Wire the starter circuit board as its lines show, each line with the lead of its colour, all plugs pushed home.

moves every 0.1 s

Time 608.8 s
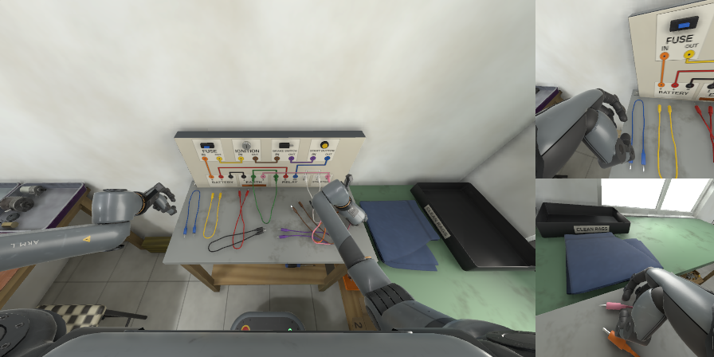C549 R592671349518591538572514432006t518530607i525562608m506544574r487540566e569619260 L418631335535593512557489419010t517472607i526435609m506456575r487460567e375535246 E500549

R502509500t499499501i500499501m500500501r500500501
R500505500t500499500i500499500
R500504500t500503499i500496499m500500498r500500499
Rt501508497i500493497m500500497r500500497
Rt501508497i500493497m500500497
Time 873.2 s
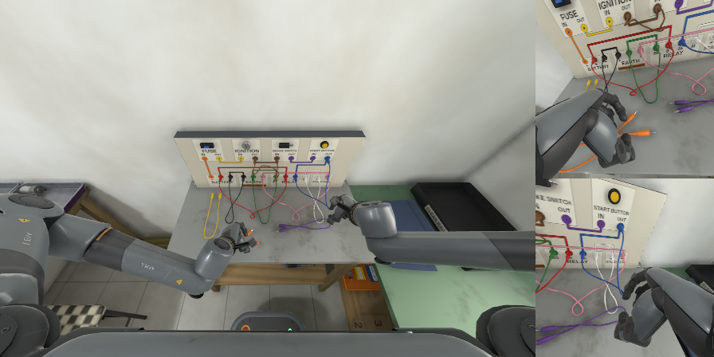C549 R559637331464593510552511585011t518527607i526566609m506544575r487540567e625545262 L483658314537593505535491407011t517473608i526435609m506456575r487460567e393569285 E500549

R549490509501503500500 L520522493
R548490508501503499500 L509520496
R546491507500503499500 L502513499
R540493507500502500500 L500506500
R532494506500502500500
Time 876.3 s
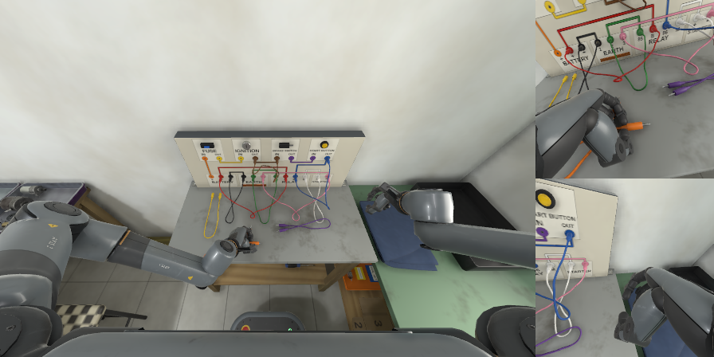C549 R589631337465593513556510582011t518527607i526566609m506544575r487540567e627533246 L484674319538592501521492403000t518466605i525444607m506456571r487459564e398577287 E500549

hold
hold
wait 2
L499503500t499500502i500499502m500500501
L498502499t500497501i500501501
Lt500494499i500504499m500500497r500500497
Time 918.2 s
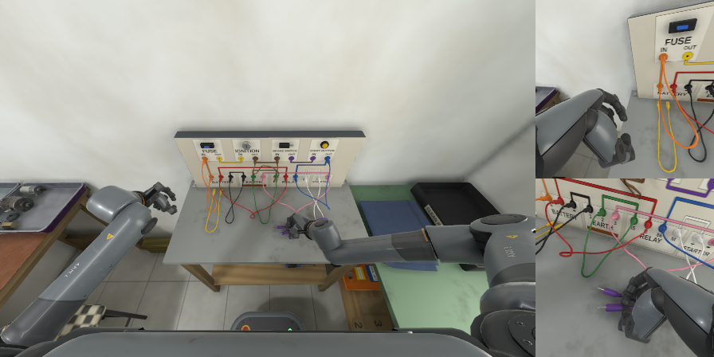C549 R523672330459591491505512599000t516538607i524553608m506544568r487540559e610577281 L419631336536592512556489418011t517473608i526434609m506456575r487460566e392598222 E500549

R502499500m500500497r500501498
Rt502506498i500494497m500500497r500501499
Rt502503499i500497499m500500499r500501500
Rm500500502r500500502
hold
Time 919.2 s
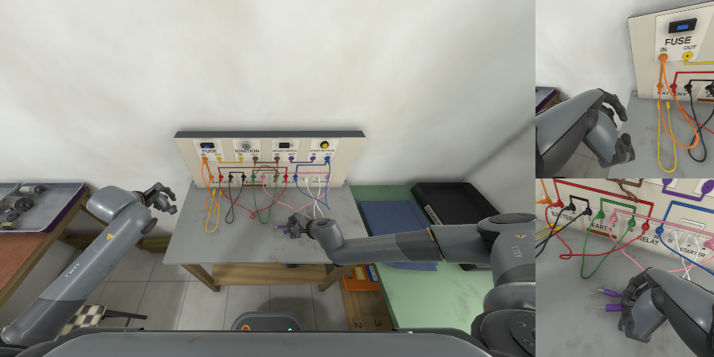C549 R523669329459591491505512599000t516538607i524553609m506544567r487542560e612574280 L419631336536592512556489418011t517473608i526434609m506456575r487460566e392598222 E500549

R503475496495509500500t502508496i499492495
R506471497490515500500e506476504
R508471498486520501500t502504498i500496497e504474506
R510474499484524502500e502475506
R510478499483525503500i500496498m500500502r500500502
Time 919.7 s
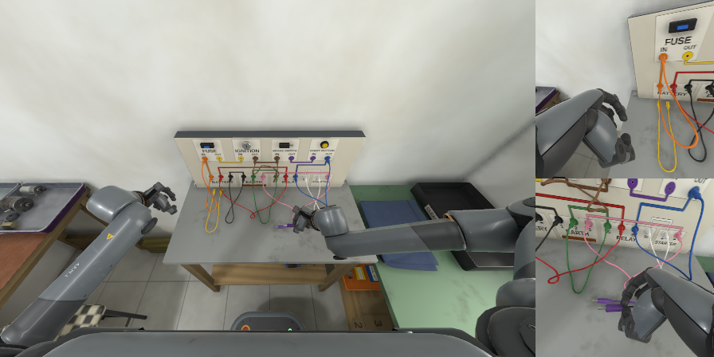C549 R527654328454588486534532588000t516538607i524553609m506544566r487542559e615562282 L419631336536592512556489418011t517473608i526434609m506456575r487460566e392598222 E500549

R510480500483525504500
R510481501483526505500
R510481501484526507500
R511481502485526508500
R510481503486525509500m500500501r500499501
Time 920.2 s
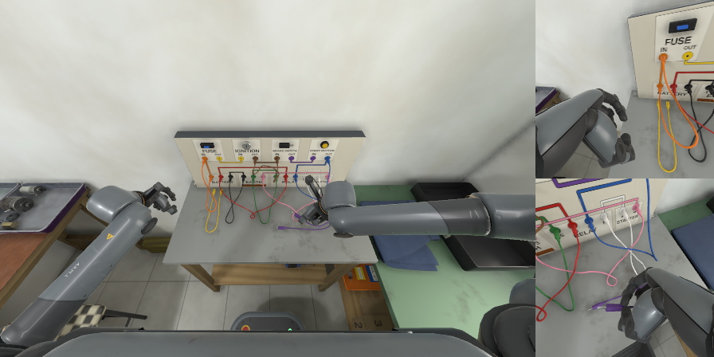C549 R532643328437577487563560549000t516537607i524552609m506544568r487542561e617553280 L419631336536592512556489418011t517473608i526434609m506456575r487460566e392598222 E500549

R510481505487525510500e506483492
R510482507487526511500e506483491
R509481513488525513500
R509482519489525514500
R510482527491526514500
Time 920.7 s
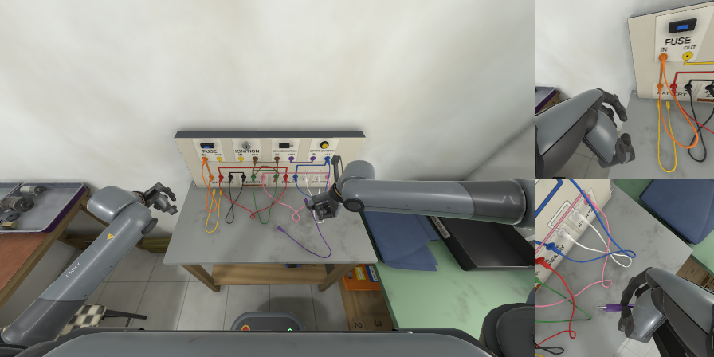C549 R536632335419559507559581501000t516537607i524552609m506544569r487541562e620546275 L419632336536592512556489418011t517473608i526434609m506456575r487460566e392598222 E500549

R510482533492526514500
R510482537493525515500
R509482539494525516500
R508485541496525516500
R506491542497523515500
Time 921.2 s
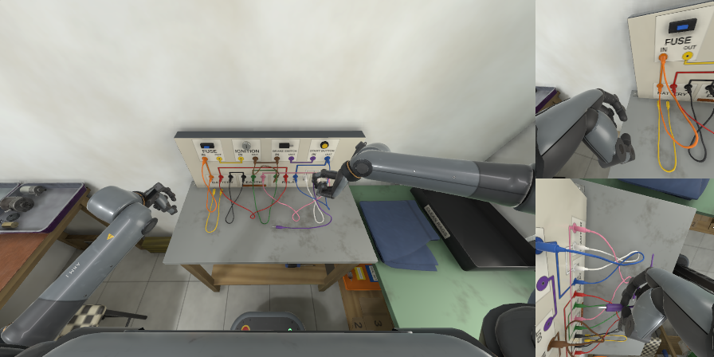C549 R541622357417537542525591468000t516537607i524552609m506544569r487541562e620546275 L419631336536592512556489418011t517473608i526434609m506456575r487460566e392598222 E500549

R503501538498517511500e492510514
R500511532499510506500e490511517
R498514523
R498513515501501501500
R499507506
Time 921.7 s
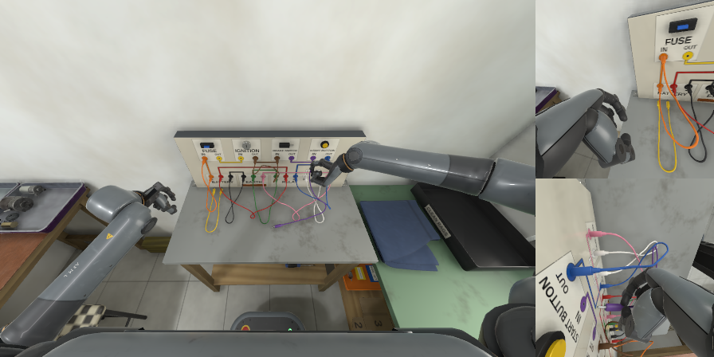C549 R541625373422528555508593463000t516538607i524552609m506544569r487541562e616552282 L419631336536593512556489418011t517473608i526434609m506456575r487460566e392598222 E500549

R500502501
R501500499500500499500
hold
hold
R499501506498499501500
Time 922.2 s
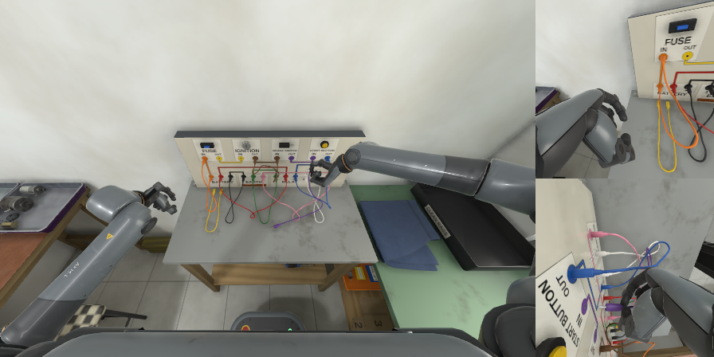C549 R541626373422529555508593464000t516538607i524552609m506544569r487541562e615552283 L419631336536592512556489418011t517473608i526434609m506456575r487460566e392598222 E500549

R498501511496498502500
R497501510496498502500
R498500507497498502500
R500499504
R501499503
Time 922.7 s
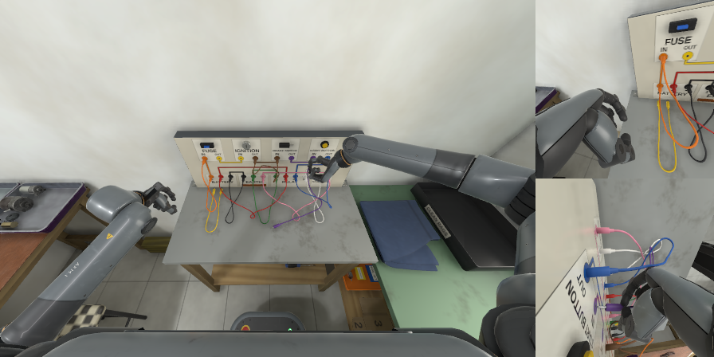C549 R540626377419529551506591459000t516538607i524552609m506544569r487541562e612555287 L419631336536593512556489418011t517473608i526434609m506456575r487460566e392598222 E500549

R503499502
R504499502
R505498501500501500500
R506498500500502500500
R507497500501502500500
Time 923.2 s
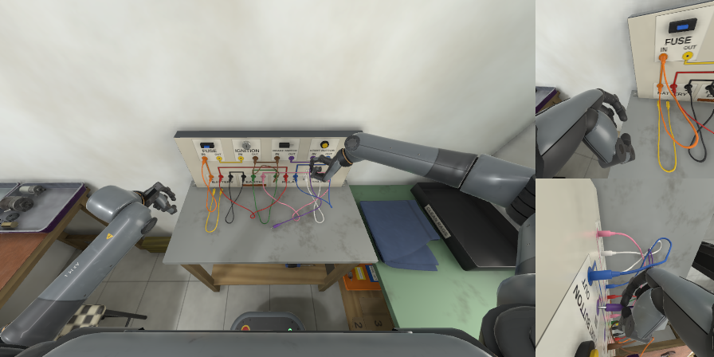C549 R542626378420529552506591458000t516538607i524552609m506544569r487541562e612555286 L419631336536592512556489418011t517473608i526434609m506456575r487460566e392598222 E500549

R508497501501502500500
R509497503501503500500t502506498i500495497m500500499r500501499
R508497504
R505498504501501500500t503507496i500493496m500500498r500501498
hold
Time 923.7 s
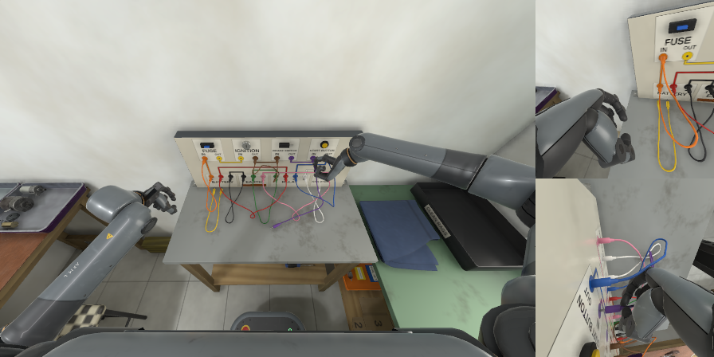C549 R546624379421528555505591459000t515538608i524553609m506544568r487542561e614554285 L419631336536592512556489418011t517473608i526434609m506456575r487460566e392598222 E500549

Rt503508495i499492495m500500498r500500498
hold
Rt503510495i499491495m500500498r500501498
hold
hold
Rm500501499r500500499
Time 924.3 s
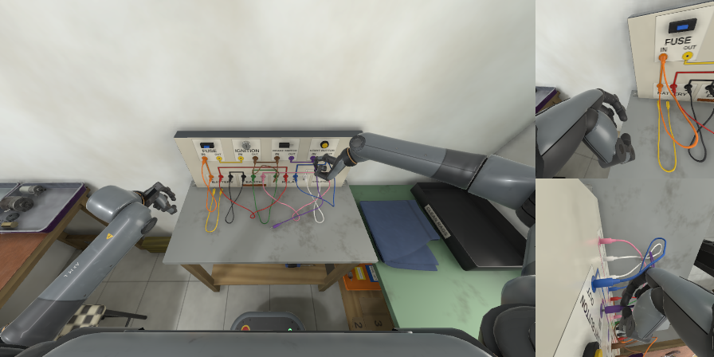C549 R546624379421528555504591460000t515538608i524552609m506544565r486543558e614554285 L419631336536592512556489418011t517473608i526434609m506456575r487460566e392598222 E500549

hold
R500499503
R500499507
R500498512
R500498517
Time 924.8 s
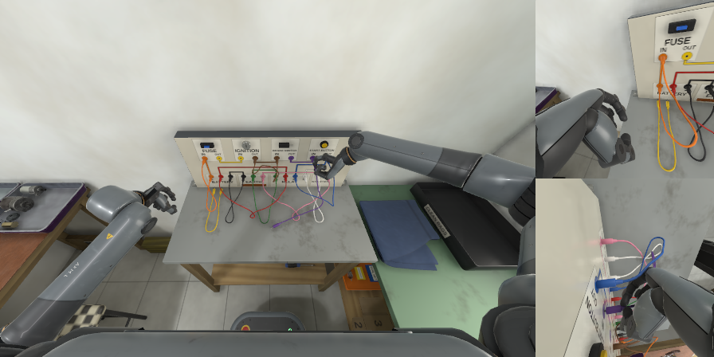C549 R546624382421528555504591459000t514539608i524553609m506545564r486543557e612555287 L419631336536592512556489418011t517473608i526434609m506456575r487460566e392598223 E500549

R499497518
R499497516t505506497i500493496
R498497515t506503499i500494498m500499502r500500502
L499502503
Rt506504499i499491496m500499503r500499502
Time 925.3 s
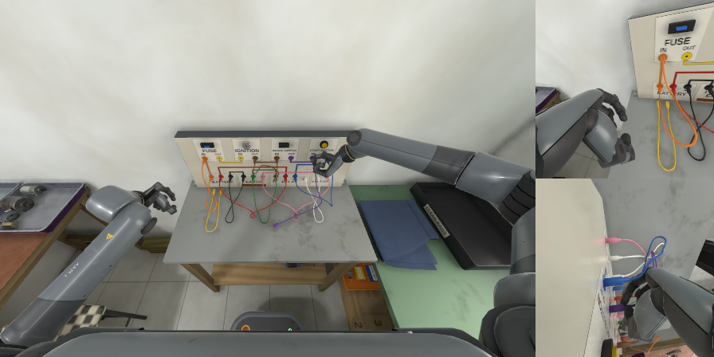C549 R546624384421529555504591459000t512540606i525555610m506544566r487542558e611556289 L419631336536592512556489418011t517473608i526434609m506456575r487460566e392598223 E500549

hold
Ri499490495m500500501
R500499508t506502499i500494496m500500501r500500502
R500499504t505495501i500502498m500500504r500499504
R500500503t504489502i501509499m500500506r500499507 L501501503
Rt504487503i501510500m500500506
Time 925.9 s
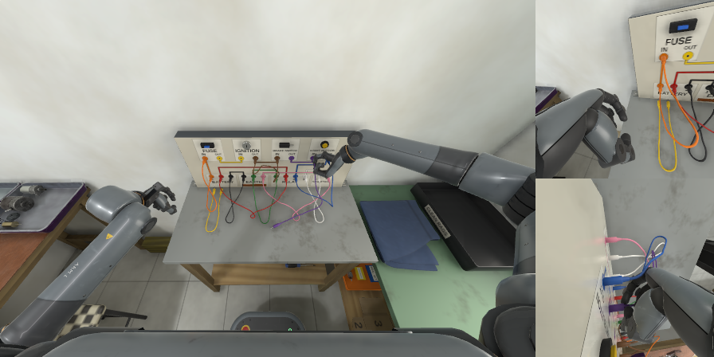C549 R546624383422528555504591459000t513538605i525558608m506544571r487541563e612555287 L419631336536592512556489418011t517473608i526434609m506456575r487460566e392598222 E500549

Rt505486504i501509500m500500506
R500501501t503493501i501506500
R501500499t501499500m500501503
Rm500501502 L500500500
R503500497i500499500
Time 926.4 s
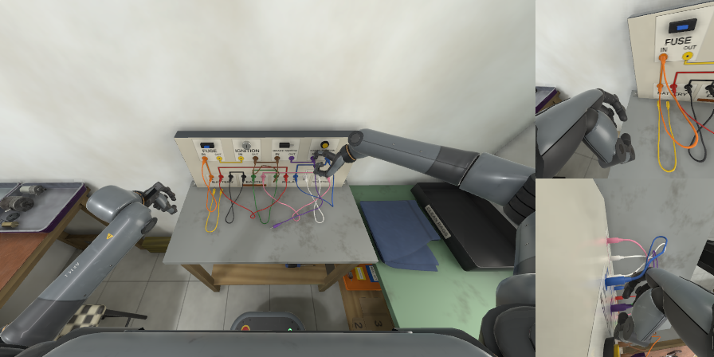C549 R546624383422528555504591460013t518527608i526568609m506544577r487541566e612555287 L419631336536592512556489418011t517473608i526434609m506456575r487460566e392598222 E500549

R506500495i500498500
R510499493i500497500m500500499
R512498491m500500498e507493492
R512490488i500498500
R510481486
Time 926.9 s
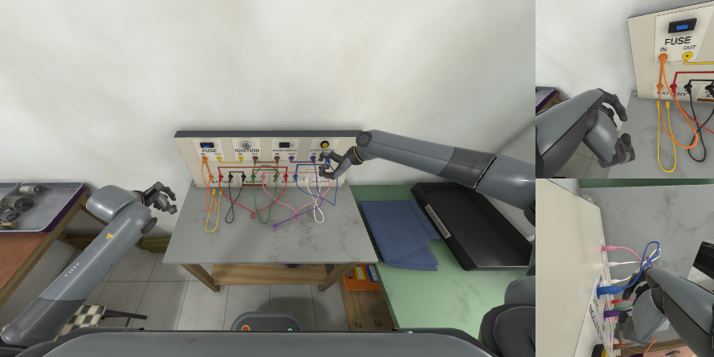C549 R551622379422528555504591460011t518527608i526565609m506544576r487541566e615552282 L419631336536593512556489418011t517473608i526434609m506456575r487460566e392598222 E500549

R506473481500497498500
R500470477500492495500
R494481474501484491500i500501500
R488495472502477487500 L499500500
R485507473504474486500
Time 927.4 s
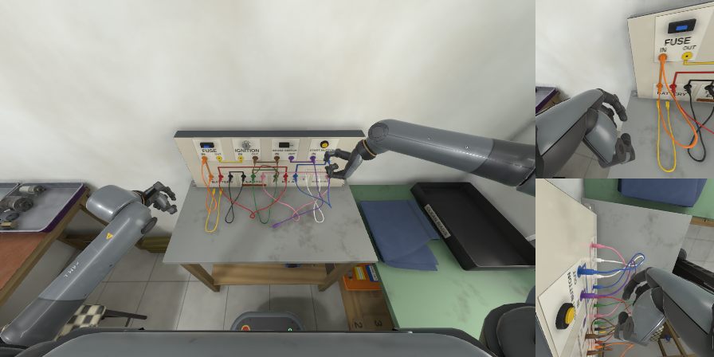C549 R550612365416538538525590465011t518527608i526565609m506544575r487541566e619544276 L419631336536592512556489418011t517473608i526434609m506456575r487460566e392598222 E500549

R484515475505474486500
R483519476506474486500
R483518477507474487500e496501507
R483519476508474487500e496502507
R483519476510474488500e497503505
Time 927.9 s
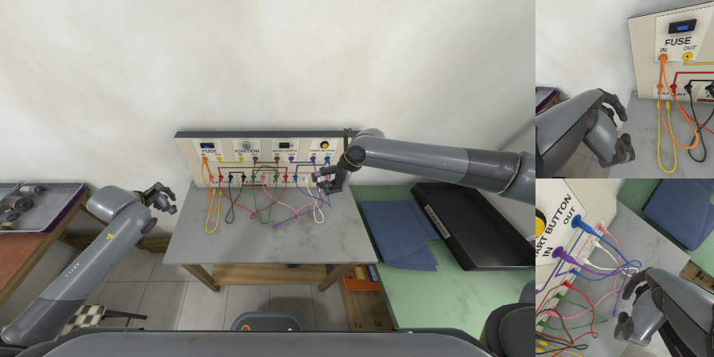C549 R542623350419558502558581498011t518527608i526565609m506544575r487541566e617546280 L419631336536593512556489418011t517473608i526434609m506456575r487460566e392598222 E500549

R483519477510474489500
R483519477511474490500
R484520479512474491500
R483519482513474492500
R483519487514474493500
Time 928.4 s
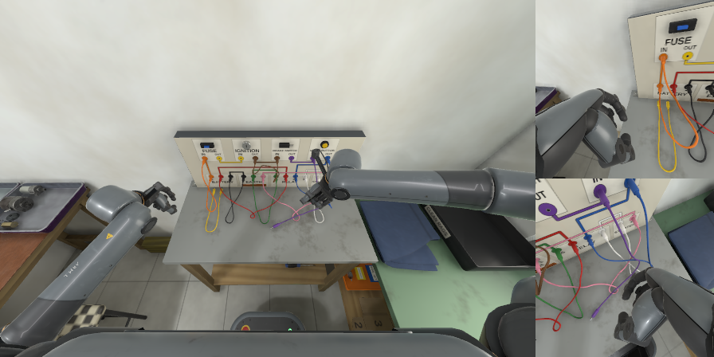C549 R533633338436574479561565546011t518527608i526565609m506544575r487541566e616550282 L419631336536593512556489418011t517473608i526434609m506456575r487460566e392598222 E500549

R483519492514474495500
R483519497514474496500e494512507
R483520499515475497500
R483519499515475498500
R483520498515474499500
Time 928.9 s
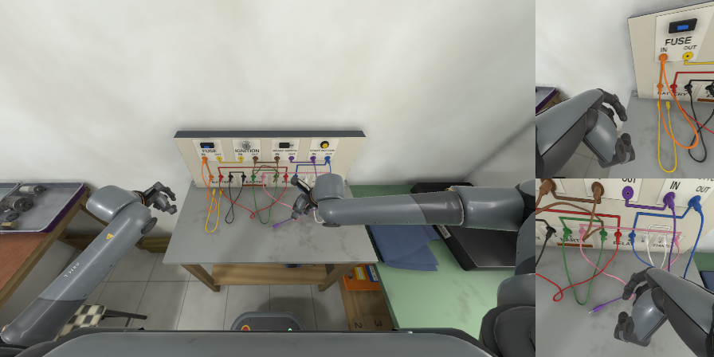C549 R524645335455585474531542585011t518527608i526565609m506544575r487541566e612558286 L419631336536593512556489418011t517473608i526434609m506456575r487460566e392598222 E500549

R483521499516474501500
R483523499515475502500
R486525501513478503500
R489527502511482504500e494520499
R493524502507489503500e494518499
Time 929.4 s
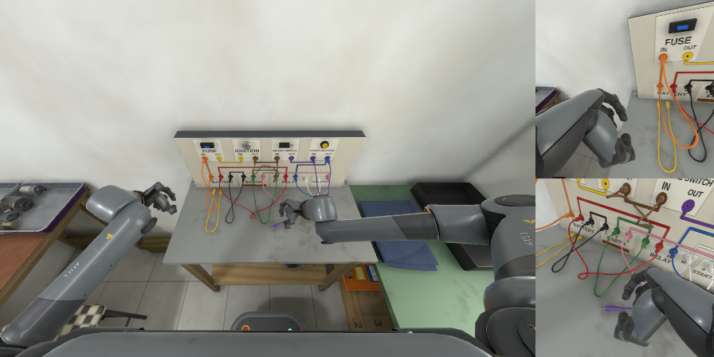C549 R516658335463590479488517598011t518527608i526565609m506544575r487541566e609569286 L419631336536593512556489418011t517473608i526434609m506456575r487460566e392598222 E500549

R497519503503495501500
R499511503
R500504501
hold
hold
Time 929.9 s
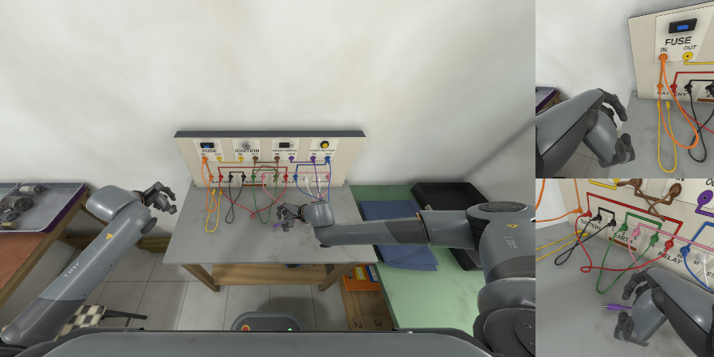C549 R515664336463591480483515597011t518527608i526565609m506544575r487541566e608574285 L419631336536592512556489418011t517473608i526434609m506456575r487460566e392598222 E500549

R499503502t500502499i500498500
R498508504t500501499i500499500
R497516505501501501500t500504499i500497499m500499498r500500499
R497521506t500503500i500497500m500499500r500500501
R498517504500501500500t500502499i500497499m500500499r500499500
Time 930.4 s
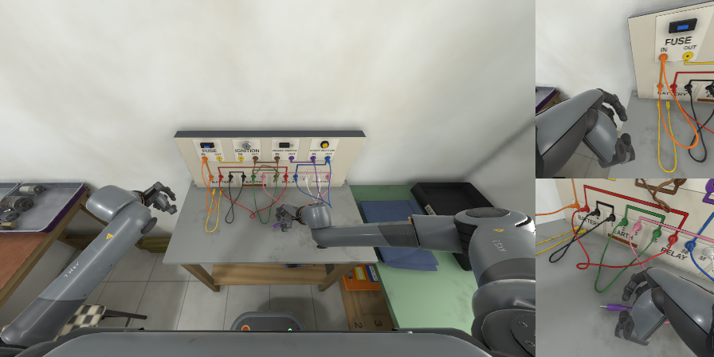C549 R513670338462590481484514598006t518530607i525563608m506544574r487541566e605579285 L419631336536593512556489418011t517473608i526434609m506456575r487460566e392598222 E500549

R500509501t500499500i500499500m500500501r500500501
R500505500t500499500i500499500
R500504500t500503499i500496499m500500498r500500498
Rt500500501i500500501m500501500r500500499
Rt500504499i500498499m500500499r500500499
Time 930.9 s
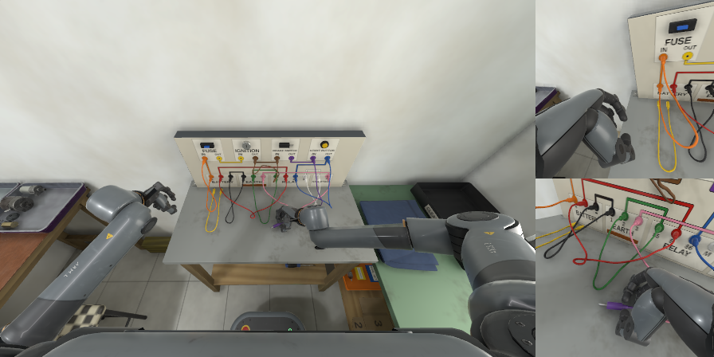C549 R513673339462590481484514598003t518532607i525559607m506544574r487540566e604582285 L419631336536592512556489418011t517473608i526434609m506456575r487460566e392598222 E500549

Rt499500501i500503502m500500501r500500501
hold
hold
Rt500501501i500500502
R500502500t500504500i500497501
Ri500496501
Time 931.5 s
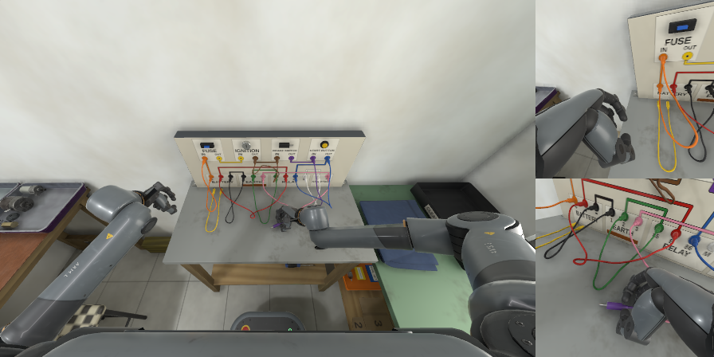C549 R513673339462590481485514598001t517533607i525559609m506544575r487540566e604581285 L419631336536592512556489418011t517473608i526434609m506456575r487460566e392598222 E500549

Rt500504500i500496500
Rt500503500i500496500
Ri500496500
Rt500499500i500499500
Rt501504498i500495497m500500498r500500498
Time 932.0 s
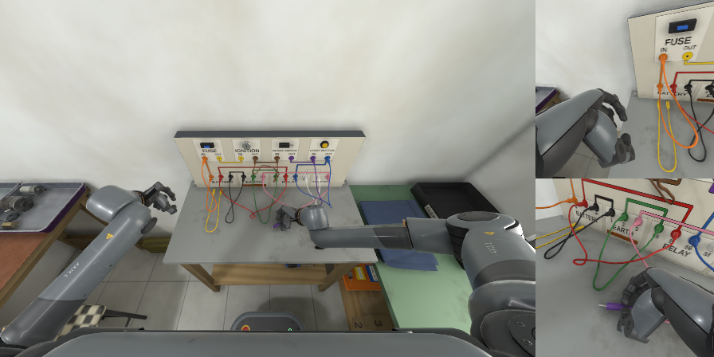C549 R513673339462590481485514598000t517536607i525555609m506544575r487540566e604581285 L419631336536592512556489418011t517473608i526434609m506456575r487460566e392598222 E500549

Rt501508496i499492495m500500497r500500497
Rt501509496i499491495
Rm500500497r500500497
Rm500500497r500500497
Rm500500497
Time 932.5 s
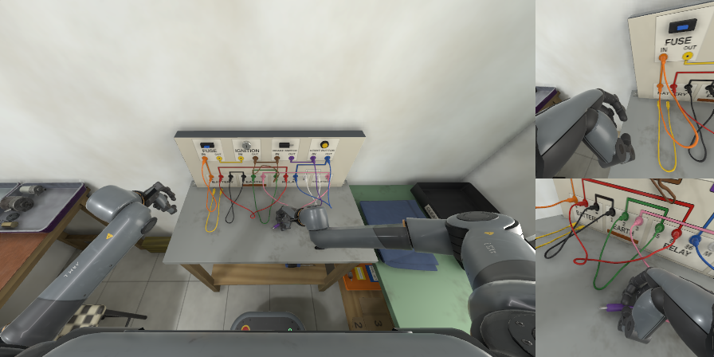C549 R513673339462590481484514598000t517537606i524553608m506544570r487540562e604582285 L419631336536592512556489418011t517473608i526434609m506456575r487460566e392598222 E500549

Rm500500497r500500497
hold
Rm500500497r500501497
hold
R501502500m500500497r500501498
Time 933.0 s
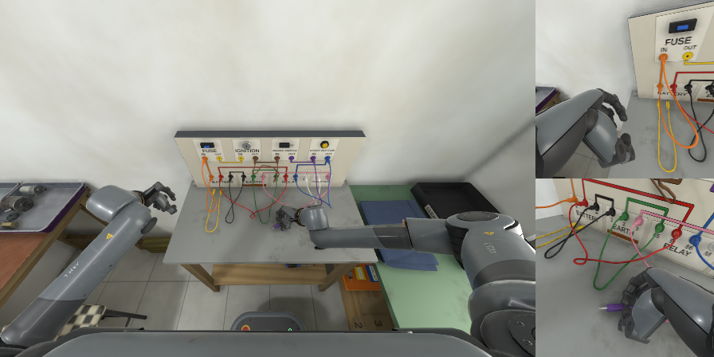C549 R513673339462590481484514598000t517537606i524553608m506544566r487541558e604582285 L419631336536592512556489418011t517473608i526434609m506456575r487460566e392598222 E500549

hold
hold
Rm500501499r500501499
R501498499
R501493498
R500486496t502507498i500494497
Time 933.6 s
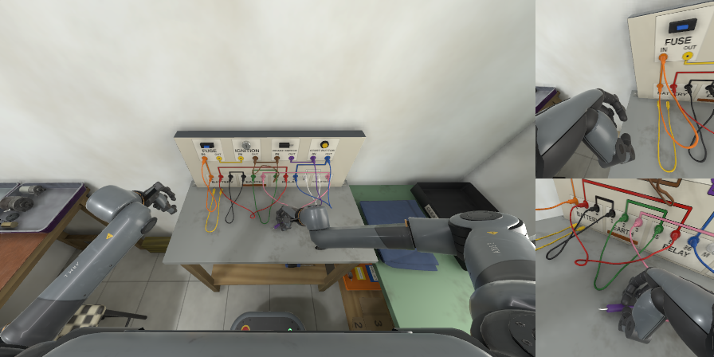C549 R513671338462590481485514598000t516538606i524553608m506545563r486543556e604581285 L419631336536593512556489418011t517473608i526434609m506456575r487460566e392598222 E500549

R500480495499502499500t502504499i500496498e506484503
R502474493494508498500t502503499i500497498e506478506
R505471492489515497500i500497498m500500501r500500501e506475507
R506473491484521497500e504476508
R507476492481524497500m500499502r500500502e501478509
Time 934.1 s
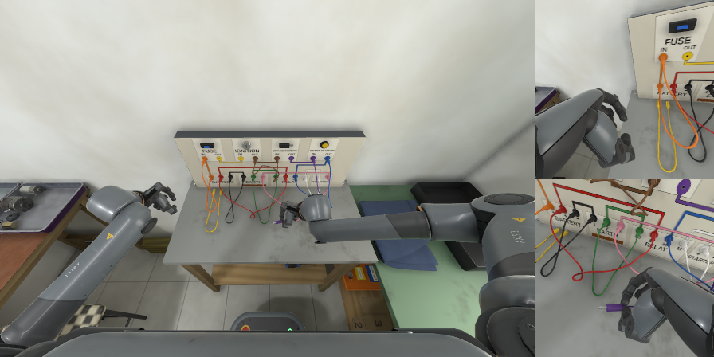C549 R516657333460588474511533594000t517537607i524553609m506545564r486543557e608570287 L419631336536592512556489418011t517473608i526434609m506456575r487460566e392598222 E500549

R509480493481525498500m500499502r500499502e501482506
R509483493481525500500m500499503r500499502e502485503
R509484494480525502500r500499502e503486501
R509485494480526503500m500500502e504489499
R509486494481526505500m500500502r500500502e506490496
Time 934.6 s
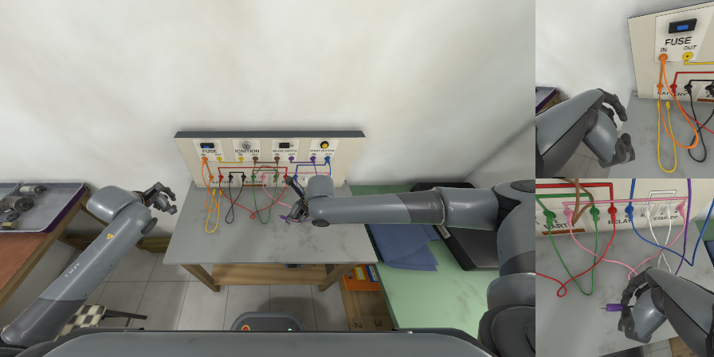C549 R520648329442575467548563561000t517537607i524553609m506544568r487541560e609562288 L419631336536592512556489418011t517473608i526434609m506456575r487460566e392598222 E500549

R509486493482526507500e508490493
R509485494483525508500
R508486494483525509500
R508486495484525511500
R507486498485525512500
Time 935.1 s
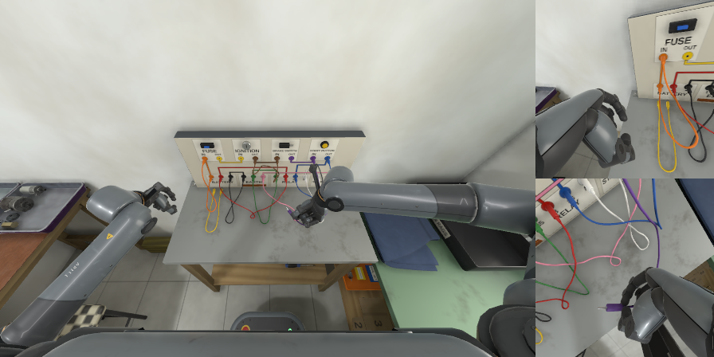C549 R524639327418553481552585511000t517537607i524553609m506544569r487542561e616557282 L419631336536592512556489418011t517473608i526434609m506456575r487460566e392598222 E500549

R505486506486525513500
R503486516488525514500m500500499
R502486526489525515500r500500499
R501486534490525516500m500500498r500500498
R499487539492525517500
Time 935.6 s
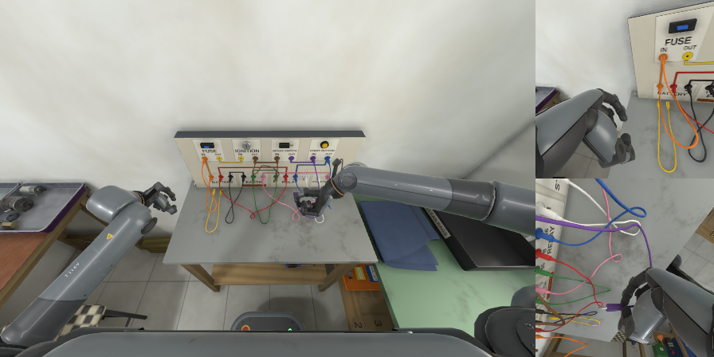C549 R524630341405527517521593471000t517537607i524553609m506544567r487542560e619557277 L419631336536592512556489418011t517473608i526434609m506456575r487460566e392598222 E500549

R497487540493525517500e497505504
R495487544494526518500e495509506
R493488547496525517500
R492493544498519513500m500500501r500500501
R491497540500513509500
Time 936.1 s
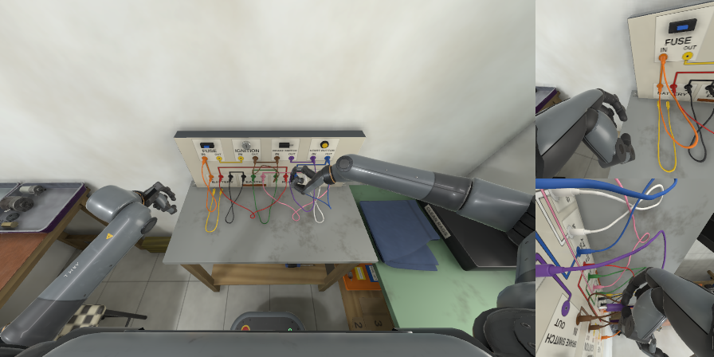C549 R521623367416502554479591463000t517537607i524553609m506544567r487541560e615563281 L419631336536593512556489418011t517473608i526434609m506456575r487460566e392598222 E500549

R491501531500506505500m500500502r500500502
R491502522
R495502511
hold
Rm500500498r500500498
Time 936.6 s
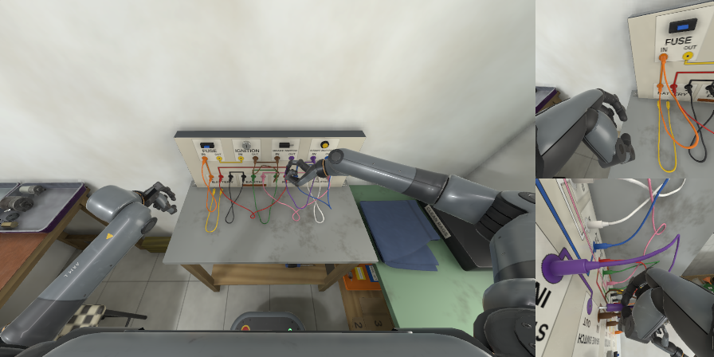C549 R518624375418500557475590464000t517537607i524553609m506544569r487541561e609568286 L419631336536593512556489418011t517473608i526434609m506456575r487460566e392598222 E500549

R500500499500501500500
hold
Rm500501498r500500499
R500500501
R500500504498498501500
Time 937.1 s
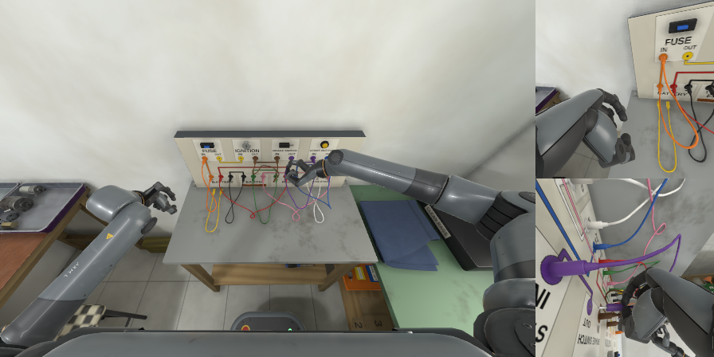C549 R518624375418500557475590463000t517537607i524553609m506545566r487541559e609568286 L419631336536592512556489418011t517473608i526434609m506456575r487460566e392598222 E500549

R499499506495496503500
R499499506495496503500
R499500504497497502500
R500500503
R501500503
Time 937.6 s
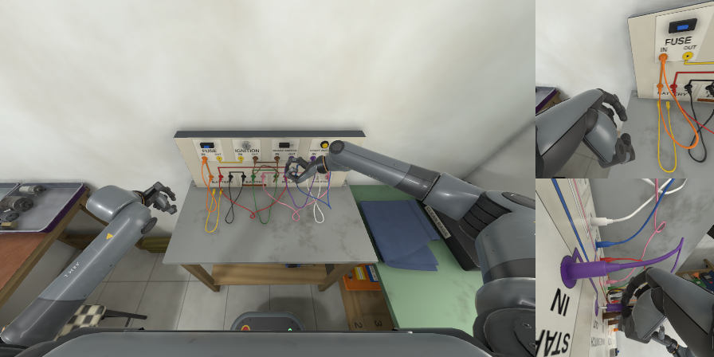C549 R518624378415500553473586457000t517537607i524553609m506545566r487541559e606571288 L419631336536593512556489418011t517473608i526434609m506456575r487460566e392598222 E500549

R503499503
R504500502
R505500501500501500500
R507500500500502500500
R508499500500503500500i500496498
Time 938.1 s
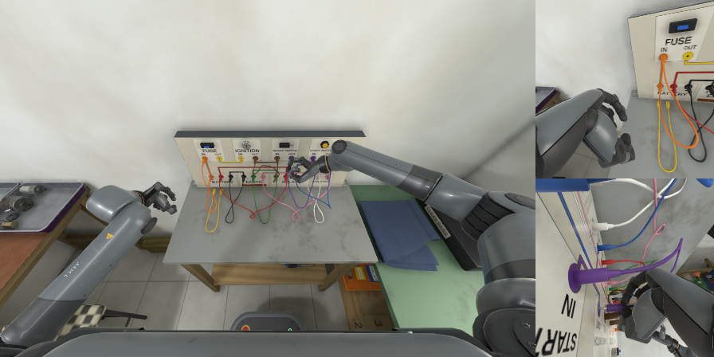C549 R520624378416500554473586457000t516537607i525554609m506545566r487541559e607571288 L419631336536592512556489418011t517473608i526434609m506456575r487460566e392598222 E500549

R508500501t502504499i500495498r500501499
R508500503500502500500t502505498i500494497
R508500504500503500500t502506498
R505499504t502507497i499493496
hold
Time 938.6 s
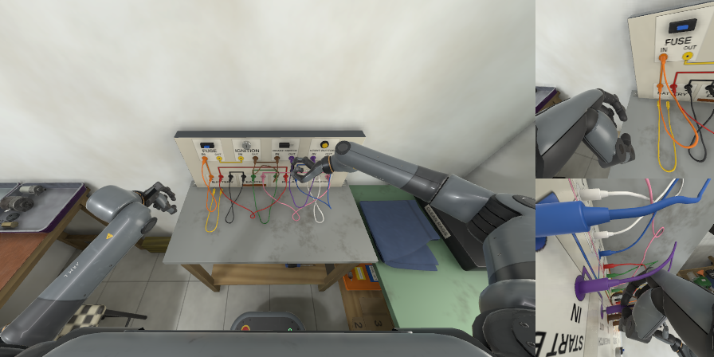C549 R523624379418501557471586458000t515538608i525554609m506545566r487542558e608570287 L419631336536592512556489418011t517473608i526434609m506456575r487460566e392598222 E500549

Rt503508496i499492495
R501499501i499491495m500500499
hold
R501499502t503509495i499490494r500500499
R501498505
